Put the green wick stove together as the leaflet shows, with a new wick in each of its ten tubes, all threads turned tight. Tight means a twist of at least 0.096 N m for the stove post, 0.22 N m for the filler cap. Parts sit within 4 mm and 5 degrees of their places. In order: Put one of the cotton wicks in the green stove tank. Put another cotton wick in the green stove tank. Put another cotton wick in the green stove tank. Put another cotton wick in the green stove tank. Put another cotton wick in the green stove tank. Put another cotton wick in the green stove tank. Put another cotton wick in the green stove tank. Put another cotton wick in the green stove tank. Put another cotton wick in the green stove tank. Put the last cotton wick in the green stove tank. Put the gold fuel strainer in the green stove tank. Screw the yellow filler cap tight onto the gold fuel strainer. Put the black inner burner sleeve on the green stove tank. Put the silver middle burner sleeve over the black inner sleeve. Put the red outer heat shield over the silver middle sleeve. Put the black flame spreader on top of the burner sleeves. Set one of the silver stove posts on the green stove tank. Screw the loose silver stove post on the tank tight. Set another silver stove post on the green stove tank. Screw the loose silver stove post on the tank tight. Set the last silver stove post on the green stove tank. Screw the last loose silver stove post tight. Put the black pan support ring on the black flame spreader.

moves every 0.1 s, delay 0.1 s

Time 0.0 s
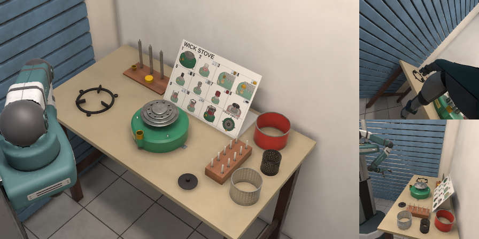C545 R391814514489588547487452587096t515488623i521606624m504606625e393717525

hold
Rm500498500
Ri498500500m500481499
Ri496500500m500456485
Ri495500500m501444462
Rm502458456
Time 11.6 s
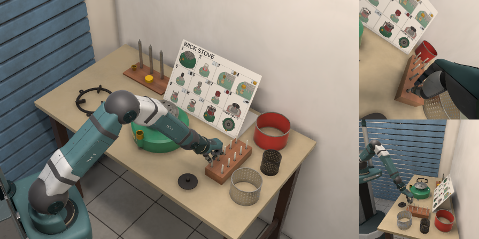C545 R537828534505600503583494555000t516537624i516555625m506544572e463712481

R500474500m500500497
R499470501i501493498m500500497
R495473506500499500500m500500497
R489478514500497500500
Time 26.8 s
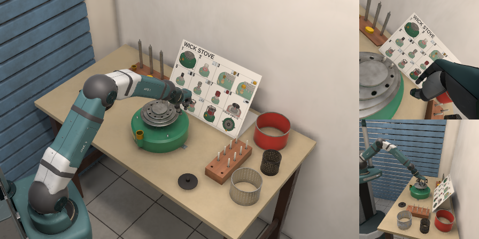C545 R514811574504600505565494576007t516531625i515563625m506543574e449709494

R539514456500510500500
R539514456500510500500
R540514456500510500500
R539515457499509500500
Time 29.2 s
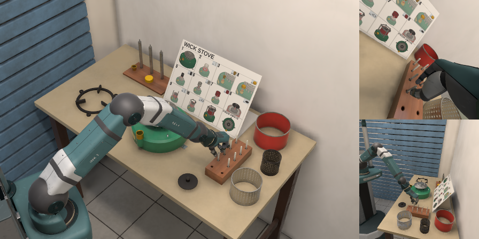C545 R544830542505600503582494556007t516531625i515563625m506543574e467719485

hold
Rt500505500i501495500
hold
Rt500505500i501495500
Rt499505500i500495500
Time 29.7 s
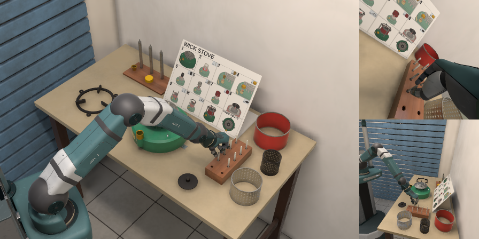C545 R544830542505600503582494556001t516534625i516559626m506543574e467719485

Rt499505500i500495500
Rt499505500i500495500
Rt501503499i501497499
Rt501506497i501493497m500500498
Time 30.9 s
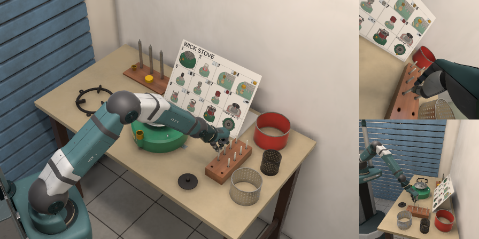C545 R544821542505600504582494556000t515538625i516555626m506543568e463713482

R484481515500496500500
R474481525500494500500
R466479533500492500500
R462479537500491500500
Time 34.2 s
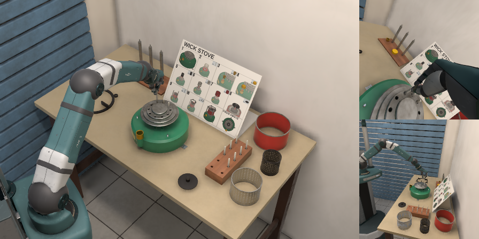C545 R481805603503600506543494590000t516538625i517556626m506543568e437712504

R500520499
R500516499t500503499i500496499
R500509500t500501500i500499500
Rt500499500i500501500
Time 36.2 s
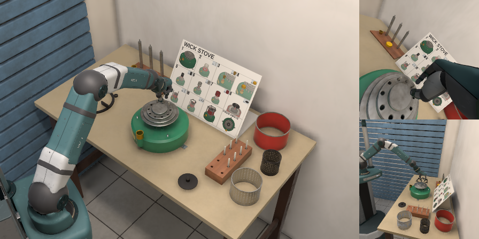C545 R493806591503600506552493585007t516531624i516563625m506544574e441708498

R543510460499510500500
R543510460499510500500
R543511459500510500500
R543511459500510500500
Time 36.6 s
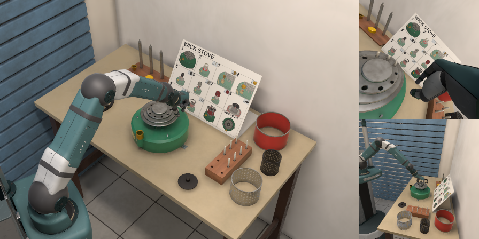C545 R510811575504600505564494577007t516531624i516563625m506544574e448708493

R543511458499510500500
R543510459500510500500
R543510459500510499500
R543511459500510499500
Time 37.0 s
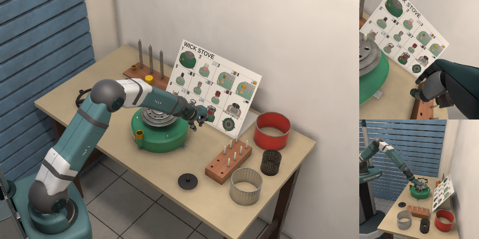C545 R527815558504600504574494567007t516531624i516563625m506544574e455709488

R543511459500510500500
R543511459499509500500
R541509460499509500500
R537509463500508499500
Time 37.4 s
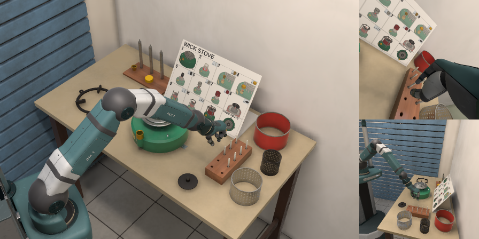C545 R544820542504600503583495556007t516531624i516563625m506544574e463713483

R529507472500506499500
R520505481500504500500
R510502490500502500500
hold
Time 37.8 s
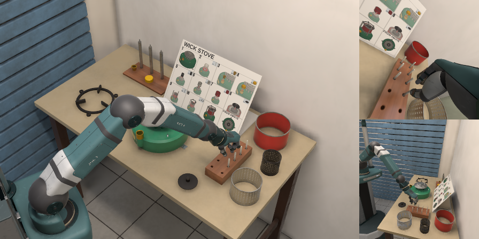C545 R553822534505600503586494550007t516531624i516563625m506544574e468716480

hold
hold
hold
R500506500
R500512500
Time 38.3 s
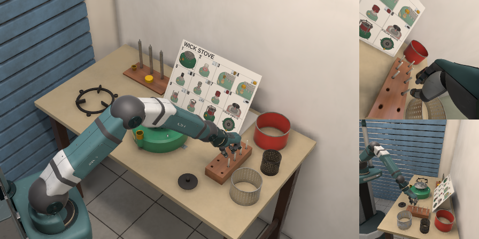C545 R553823534505600503586494550007t516531624i516563625m506544574e468716480

R500516500
R500515500
R499513499
R500511500
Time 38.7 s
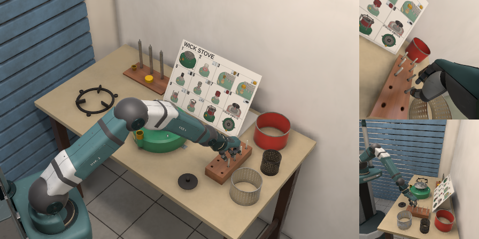C545 R553829533505600503586494550007t516531624i516563625m506544574e470720481

hold
hold
hold
Rt499504500i500495500
hold
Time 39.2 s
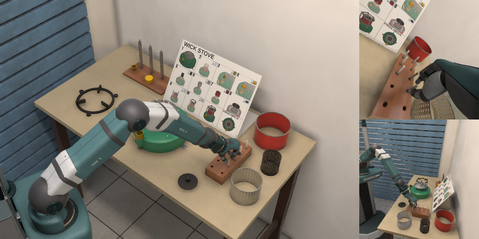C545 R553830534505600503586494550006t515531624i516562626m506544574e470721481

Ri501495500
Rt500504500i501495500
Ri500495500
Rt500503500i500495500
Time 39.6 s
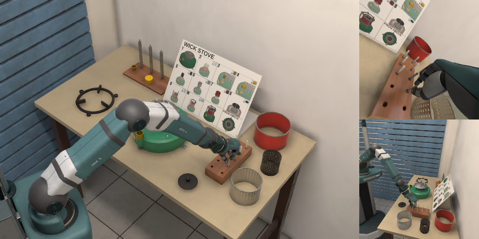C545 R553830534505600503586494550000t515536624i516556626m506544574e470721481

Rt500499500
Rt501504499i501495498m500500499
R500501500t501507498i501493497m500500497
hold
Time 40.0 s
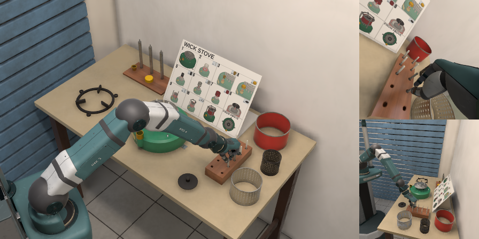C545 R553830534505600503586494550000t515535624i516553625m506544573e471721481

R500495500t501509498i501493498m500500497
R500486499m500500497
R500474500m500500497
R499463501m500500497
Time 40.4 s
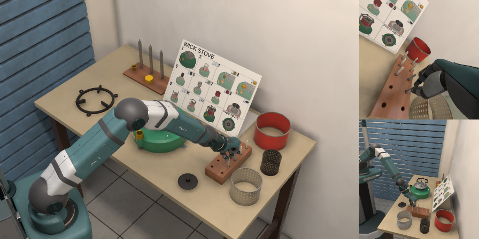C545 R553823534505600503586494550000t515537624i516554626m506544569e469718480

R493458507500499500500
R483458516500496500500m500500497
R473464526500494500500
R466471533500492500500
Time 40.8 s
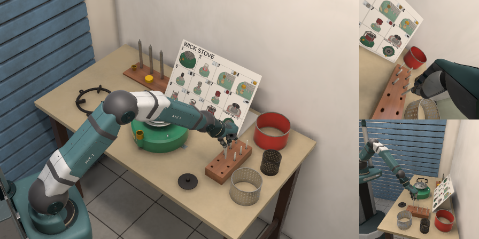C545 R547808540506600504584493555000t515537624i516554626m507544566e461708479

R463477537500491500500m500501498
R461481540500491501500
R459484541500490501500
R459486541500490500500
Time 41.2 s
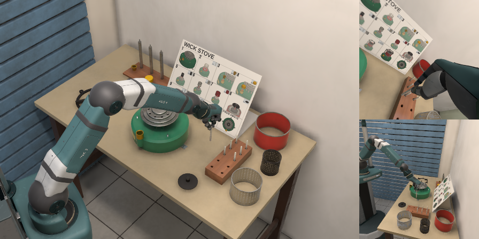C545 R531800555505600504576494565000t515537624i516554626m507545564e452703482

R458487541500490500500
R458487541500490501500
R458487541500490501500
R458488542500490500500
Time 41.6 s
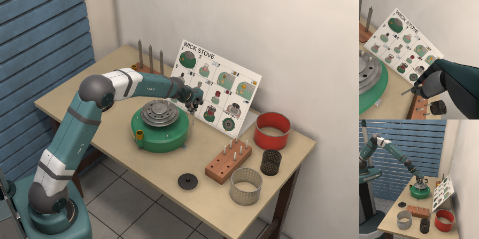C545 R515795571504600504566494575000t515537624i516554626m507545564e445702487

R458490541500490500500
R459491540500491500500
R465496533501493501500
R474501524501495500500
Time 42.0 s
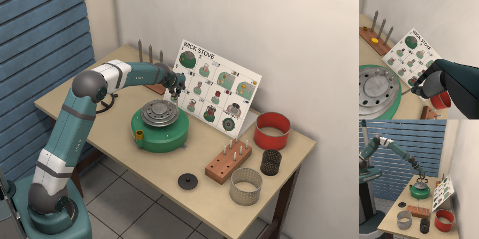C545 R498791588503600505555494583000t515537624i516554626m507545564e440703492

R484507515500497500500
R493512507
R498512502
R499507500500500500500
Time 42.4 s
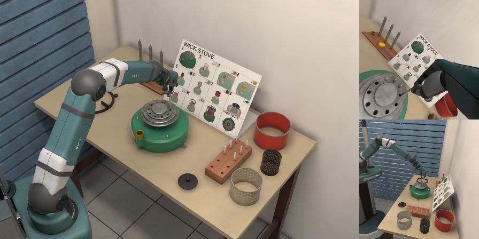C545 R495795591503600505553494585000t515537624i516554626m507545564e440705495

hold
hold
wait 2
R501503501
R502506502
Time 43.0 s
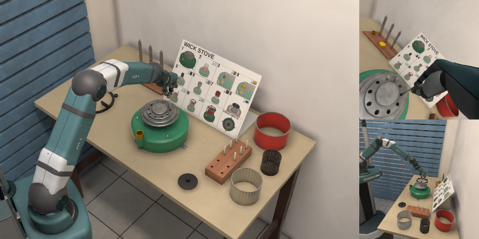C545 R495796591503600505553494585000t515537624i516554626m507545564e440705495

R501509502
R500511500
R500516499
R500521499
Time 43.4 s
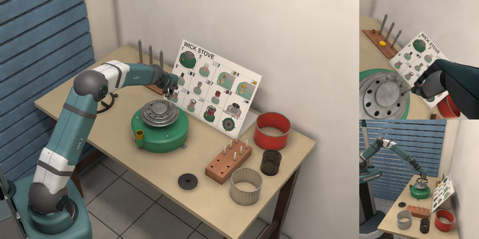C545 R495800591503600505553494585000t515537624i516554626m507545564e441707497

R500525500
R499526500
R499522499
R500517499t500505498i501494498
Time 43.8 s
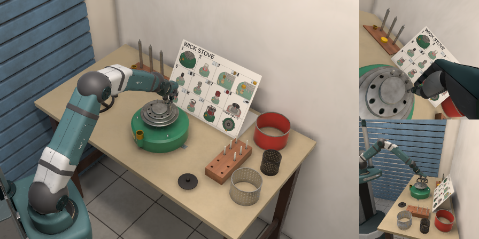C545 R495810591503600505553494585000t515537624i516554626m507545564e443711500

R500509499t500502499i500498499
Rt500499500i500501500
Rt500497500i499503500
Rt500495500i499505500
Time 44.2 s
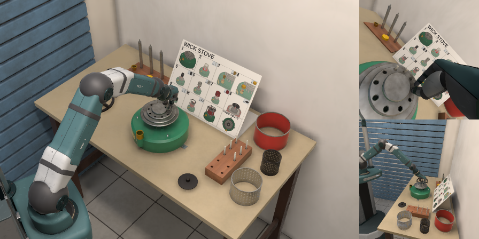C545 R495813591503600505553494585000t515536624i516555626m507545564e443712501

Rt500492500i499510499m500501503
Rt500496500i499507499m500499507
Rt500499500m500499505
R500498500m500500503
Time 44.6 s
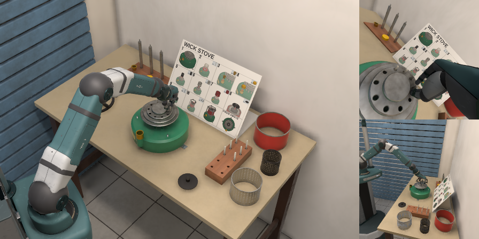C545 R495813591503600505553494585009t515529624i515563625m507544569e443712501

R500492500m500500502
R501485500
R503484498i500499500m500500502
R507488495500501500500m499500502
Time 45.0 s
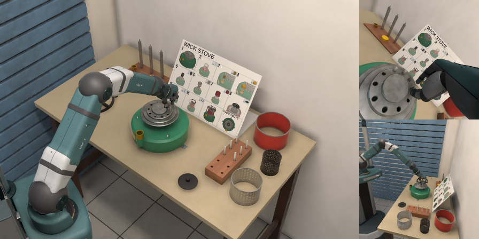C545 R496808591503600505553494585008t515530624i515563625m507544571e442710499

R517496487500504500500
R527502479500506500500m500500502
R536507473500508500500
R542510469500509500500m500499501
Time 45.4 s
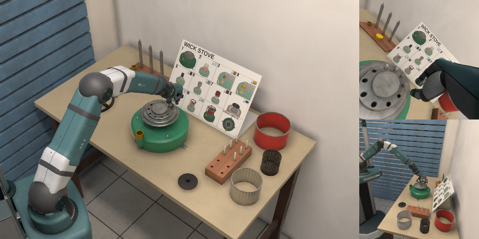C545 R503808585504600505558494581008t515530624i515563625m506544573e446709496

R545512467500509500500
R546512466500509500500
R546513466500509500500
R546513466500509499500
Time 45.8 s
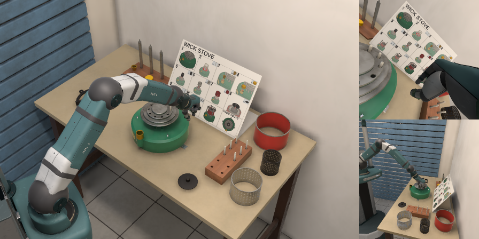C545 R521813572504600504568494573007t515530624i515562625m506543574e454712492

R545514466500509499500
R545513466500509500500
R543513467500509500500
R539511470500508500500
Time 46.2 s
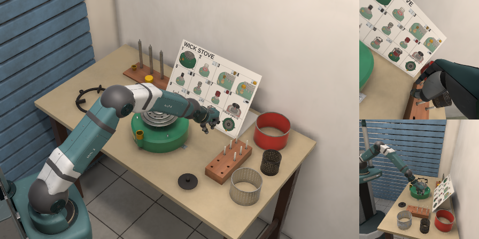C545 R542819557504600504578494562007t515530624i515562625m506543574e463718489

R529508477500505499500
R520506484500503499500
hold
R504501497500501500500
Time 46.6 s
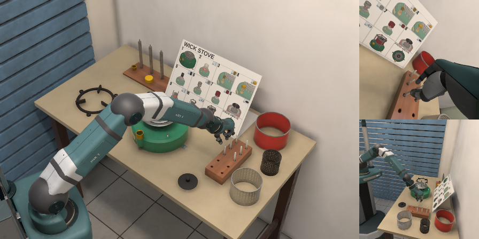C545 R550822550505600504581494558007t515530624i515562625m506543574e467721487

hold
hold
hold
R500506499
R499511499
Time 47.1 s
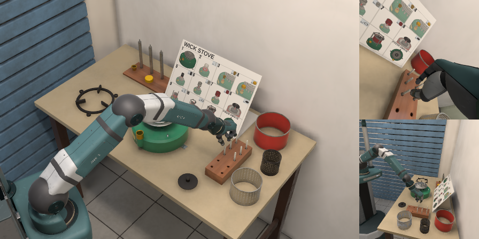C545 R551822550505600504582494557007t515530624i515562625m506543574e467721487

R499516499
R500515500
R500514500
R500511500
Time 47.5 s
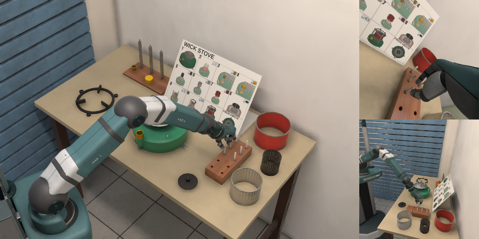C545 R550828550505600503582494557007t515530624i515562625m506543574e469725488

hold
R500502500
hold
Rt500505500i500497501
hold
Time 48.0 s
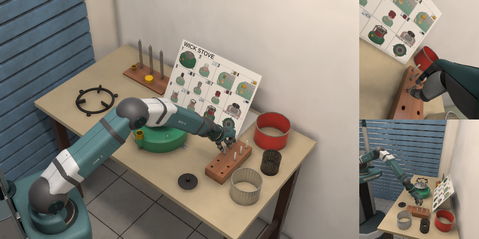C545 R550830550505600504582494557007t515530624i515562625m506543574e469726488

Rt500505500i500496500
Rt500505500i501493500
Rt500504500
Rt500504500i501494500
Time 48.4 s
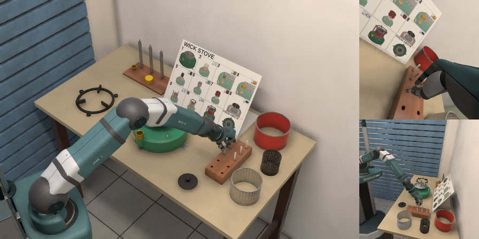C545 R550830550505600504582494557000t515537624i516557626m506543574e469726488

Rt500501500
Rt501505498i501493497m500500499
Rt501508497i501491496m500500497
Ri501493497
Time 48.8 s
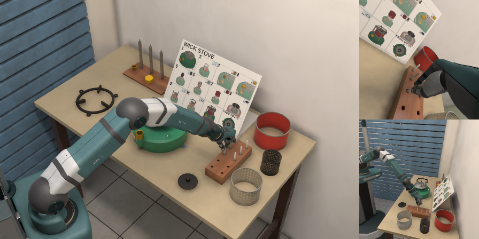C545 R550830550505600504582494557000t515536625i516554626m506543573e469725488

R500495500t501510497i501492498m500500497
R500486500m500500497
R499475500i502490497m500500497
R499464500
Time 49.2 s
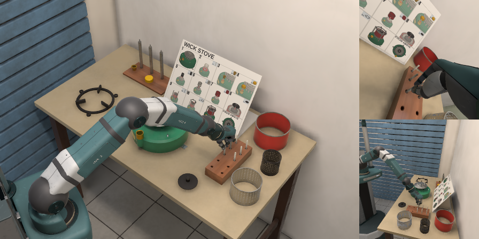C545 R550827550505600504582494557000t515538624i516555626m506543569e468722487

R492461504500499500500m500500497
R482463512500496500500
R470470520500494500500
R461476526500493500500i501491497m500501498
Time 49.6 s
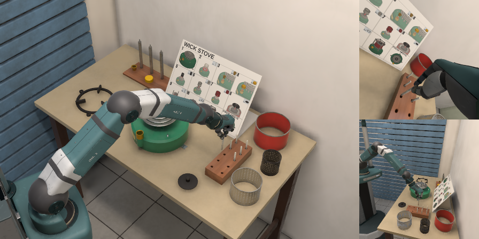C545 R545812553505600504580493560000t515537624i517554626m506543566e461713486

R455481529500492501500
R454483530499491501500
R454484531499491500500
R453483531500491500500
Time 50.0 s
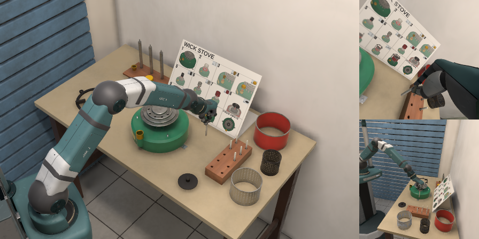C545 R528804564505600504572494569000t515537624i517554626m506544565e451707488

R452483531500491500500
R453483531500491501500
R453484531500491501500
R453484531500491500500
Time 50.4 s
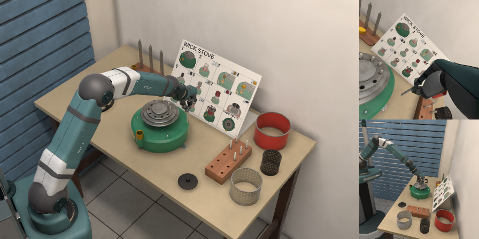C545 R507796578504600505561494579000t515538624i517554626m506544565e443702490

R452484531500490500500
R452483531500490500500
R453484531500491501500
R454487530500491501500
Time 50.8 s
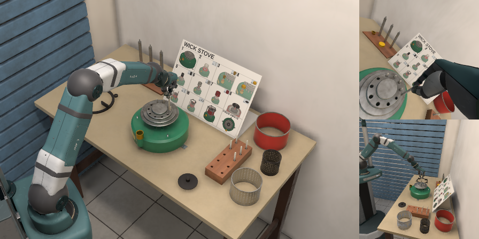C545 R490790589504600505551494586000t515538624i517554626m506544565e435700492

R460497526500492500500
R471510519500494500500
R483518511t502509498m500500499
R492520505
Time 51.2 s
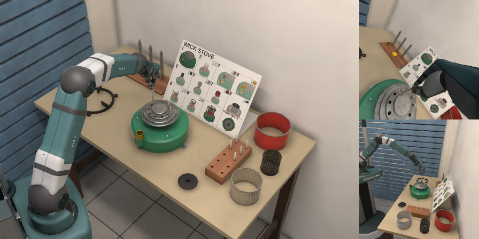C545 R476791598503600505542494591000t515537624i517554626m506544565e432702496

R496516501
R499507500501500500500
R500501500
hold
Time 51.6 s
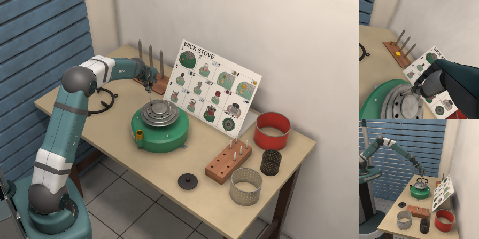C545 R475796599503600506542494591000t515537625i517554626m506544564e432704497

R500500500
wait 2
R501503500
R501507500
R501510500
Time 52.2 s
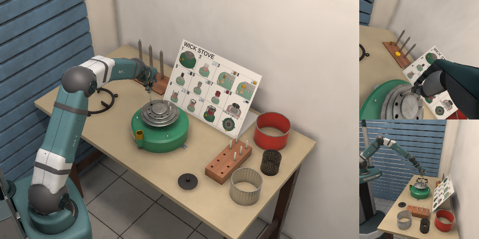C545 R475796599503600506542494591000t515537625i517554626m506544564e433704498

R501511500
R500516500
R500521500
R499525499
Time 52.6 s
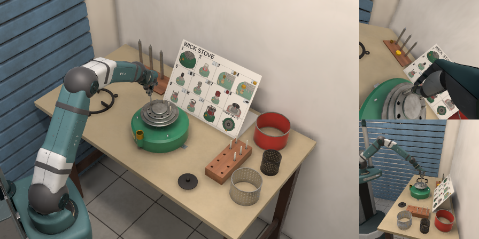C545 R475802599503600506542494591000t515537625i517554626m506544564e434707500

R499525499
R500522499
R500517500t502507498i501494498
R500509500t500502499i500498499
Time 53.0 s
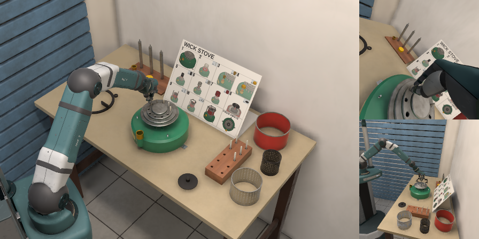C545 R475812599503600506542494591000t515537625i517554626m506544564e435710503

Rt500499500i500501500
R500500499t500497500i500503500
Rt500495500i500505500
Rt500492500i499509499m500500502
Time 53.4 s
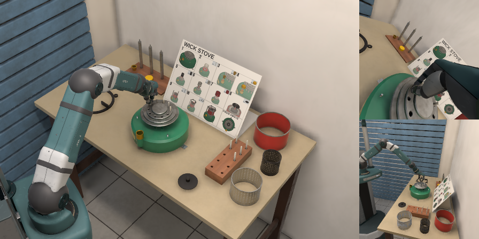C545 R475813599503600506542494591000t515535625i516557626m506544564e435711504

Rt500495499i499507499m500499507
Rt500498500i499504500
Ri499500500m500500503
Rt500501500m500500502
